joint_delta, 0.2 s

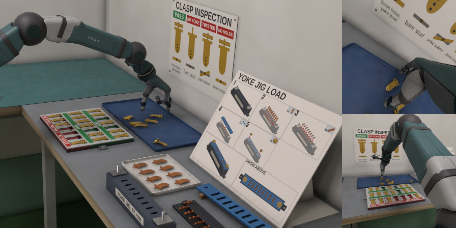R joints 67 49 62 36 11, 365 -657 39, 7 11 -99, 25 -96 -9, 56, tips 16 -1 124, 15 96 125, 6 44 74. Torso joints 475. Base. Camera -1359 -509 672, 93 -11 -35, -10 -99 6

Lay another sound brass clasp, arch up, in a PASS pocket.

R498516457561427501t500498500i500500500m500500499
